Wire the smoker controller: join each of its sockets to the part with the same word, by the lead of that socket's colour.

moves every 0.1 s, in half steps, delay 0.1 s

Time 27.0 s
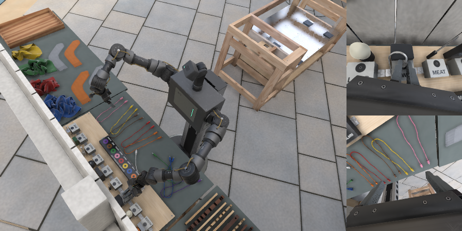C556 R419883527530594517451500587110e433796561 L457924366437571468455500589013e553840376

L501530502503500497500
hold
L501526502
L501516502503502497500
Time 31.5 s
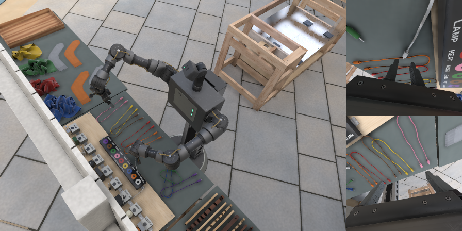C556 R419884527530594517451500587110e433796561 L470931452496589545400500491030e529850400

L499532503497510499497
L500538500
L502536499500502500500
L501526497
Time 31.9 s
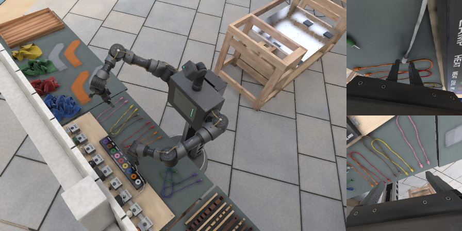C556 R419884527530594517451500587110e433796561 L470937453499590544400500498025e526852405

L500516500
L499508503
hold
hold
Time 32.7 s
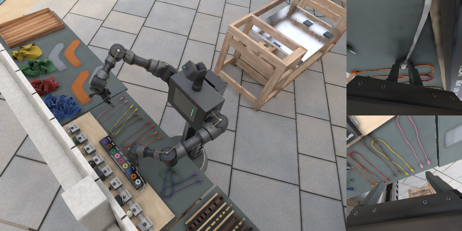C556 R419884527530594517451500587110e433796561 L470940452499590544400500498016e526854406

hold
hold
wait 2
L500474496
L501446487499502503500
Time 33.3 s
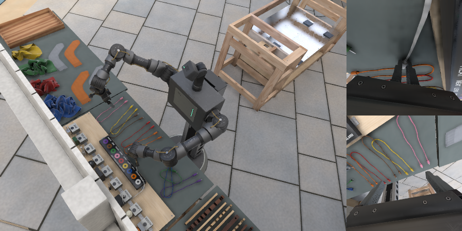C556 R419884527530594517451500587110e433796561 L470940452499590544400500498012e526854406

L501410476493504505500e507432466
L502386469488510507500
L501364462481514510500
L502352458477516512500
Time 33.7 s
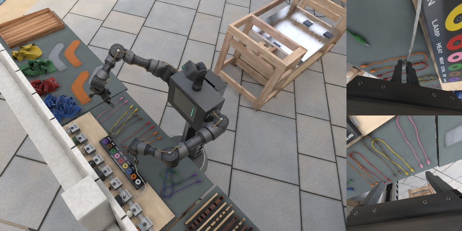C556 R419884527530594517451500587110e433796561 L470921447497592539400496502012e527843400

L501342456476518515500
L501344456474520515500e521354498
L500344454472520516500e527348508
L499342452470522517500e535344520
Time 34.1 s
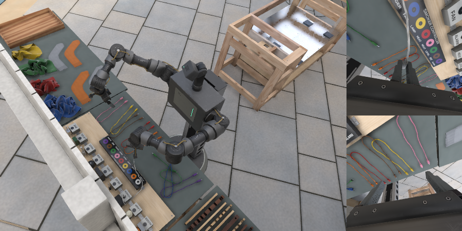C556 R419884527530594517451500587110e433796561 L470891439491597523402487516012e531818396

L501344447468522518500e543354525
L500350439468522518500e550370526
L500358424468522518500e558388523
L500366409467524519500e565394524
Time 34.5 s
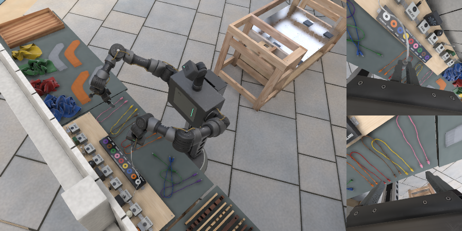C556 R419884527530594517451500587110e433796561 L470861427481598505408480534012e539789400

L501378391466524521500e571412513
L502390377466524521500e572434500
L502418362466524521500
L501454356466524521500
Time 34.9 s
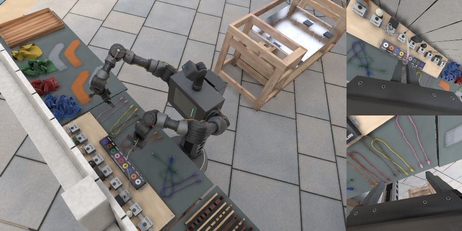C556 R419884527530594517451500587110e433796561 L470837406467593487418478554012e552772403

L500528374467524520500
L499594407467522519500
L496638450467522519500
L496654480469522520500
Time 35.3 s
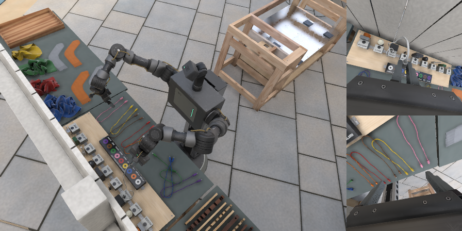C556 R419883527530594517451500587110e433796561 L470845383452584473431483570012e562775392

L499658503471522519500
L507660510471522519500
L517658519473520518500e480606458
L527656528477518517500e490636452
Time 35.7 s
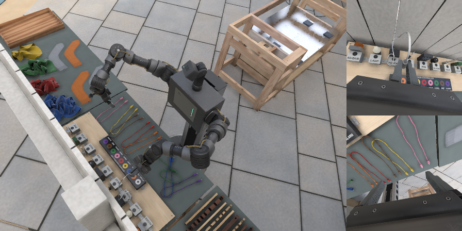C556 R419884527530594517451500587110e433796561 L470876382438570465444491582012e561793380

L535650537478518516500e504650453
L541648539480516513500e524670455
L534628529485510511500e531654465
L520604517492504506500e537638475
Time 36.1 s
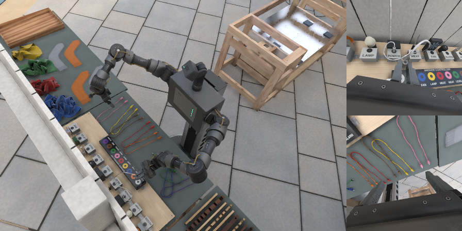C556 R419884527530594517451500587110e433796561 L477905389428559464454499589012e561821372

L509570507e526588489
L503540503
L498516501
L499506503500502500500
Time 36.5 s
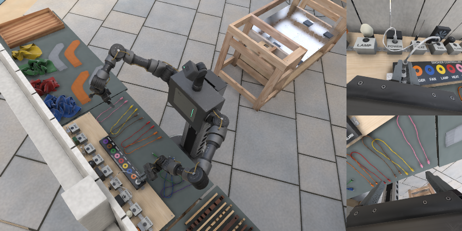C556 R419884527530594517451500587110e433796561 L479918390426557463455500589012e565840369

hold
hold
hold
L496510506501500502500
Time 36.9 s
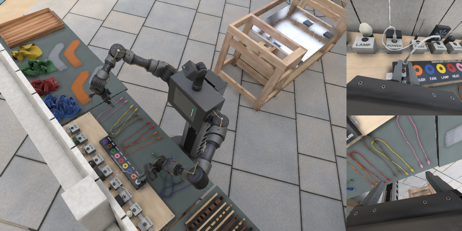C556 R419884527530594517451500587110e433796561 L479918390426557463456500590012e565840369

L492520512e496530506
L494524511e502536504
L497520503e505530502
L502514499e506516499
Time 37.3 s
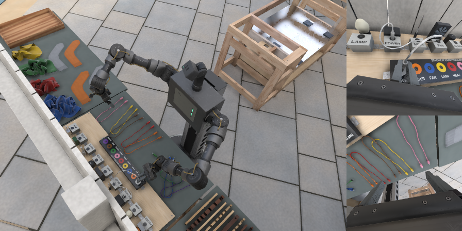C556 R419884527530594517451500587110e433796561 L477922392426556463456500590012e565845370

L502512499
L500510500
L500510500
L501510502
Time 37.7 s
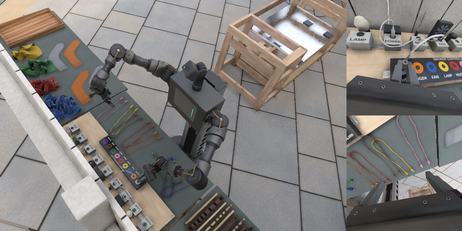C556 R419883527530594517451500587110e433796561 L478924392426556463456500590012e566847370

L500514500
L498510501
hold
hold
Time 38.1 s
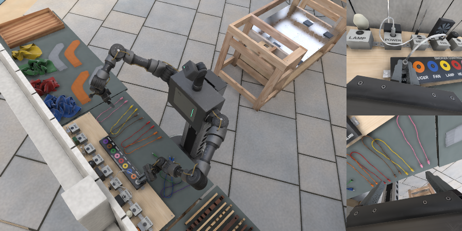C556 R419884527530594517451500587110e433796561 L478925392426556463456500590012e565848371

L499510503
L499518503501500497500
L499526503
L499530503503502497500
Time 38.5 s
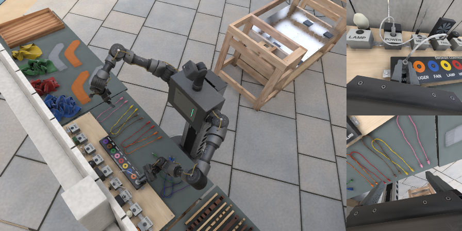C556 R419883527530594517451500587110e433796561 L478926392426556463455500589012e565849371

L499528503503502497500
L501530502504502494500
R496502495500500500500
hold
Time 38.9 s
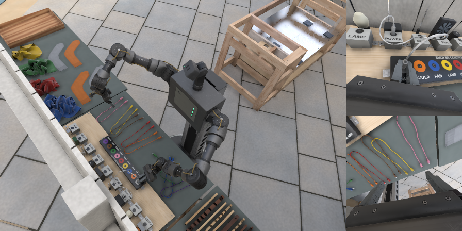C556 R419883527530594517451500587110e433796561 L478927392426555462455500589012e564850371

R496502495 L499520503502502495500
L499510503503502497500e510512498
L499504503e515514496
L499502503502502499500e515512496
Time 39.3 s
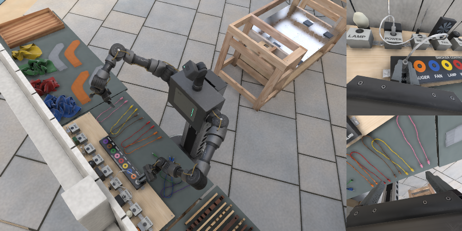C556 R419884527530594517451500587110e433796561 L478927392426555462455500589012e565850371

Le508508499
L499500503
hold
hold
hold
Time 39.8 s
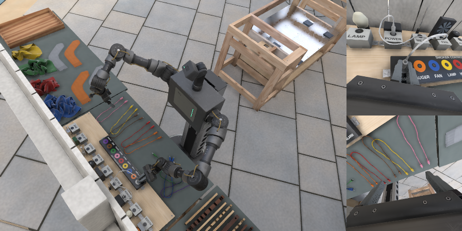C556 R419884527530594517451500587110e433796561 L478927392426556463455500589012e567852371

L499498503
hold
hold
L499498503500500500515
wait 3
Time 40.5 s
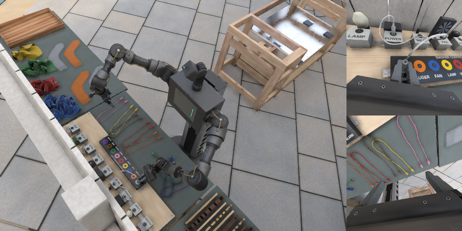C556 R419884527530594517451500587110e433796561 L478927392426556463455500589021e567852371

hold
hold
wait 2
R521510498502500499460 L516482506
R544522496501498497460 L530462515502502499500
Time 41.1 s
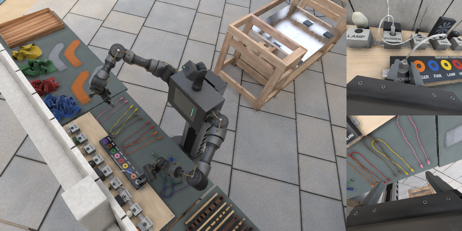C556 R419884527530594517451500587110e433796561 L478927392426556463455500589027e567852371

R575534492504494494460 L543434525504512498500
R598544491507492491460 L549414529505524496500
R619554488512488486460 L550394524507540491500e573394467
R629560486514486483460 L551390517506552482500e578366473
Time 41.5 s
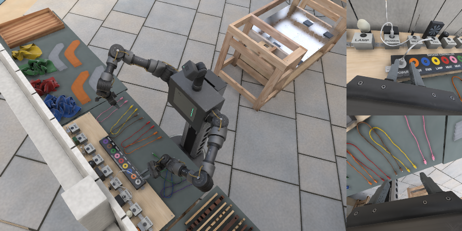C556 R432890525533592520448499585074e432800563 L485915396424557470462499593027e575845366

R637562485515484478471 L567404493503552466500
R638562487515484478500e488550427 L587428469498544451500
R637564489517484478500 L602452450499530437500
R634568488515484478500 L606468442502516428500
